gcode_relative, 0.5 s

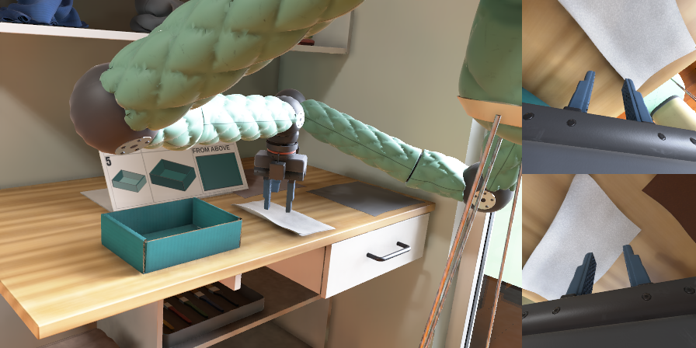R 715 -201 862, 8 7 -99, 71 -70 0, 39. L 599 -75 862, 4 -9 -100, -89 -46 0, 39. Base. Camera -84 812 1221, 62 -74 -25, -75 -65 7

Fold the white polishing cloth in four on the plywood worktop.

T1 G91 G1 X-24.7 Y-14.3 Z-3.2 A1.0 B-0.8 C14.3 S42.6
T2 G91 G1 X22.7 Y-9.1 Z-3.0 A-1.6 B-0.5 C-14.9 S42.7
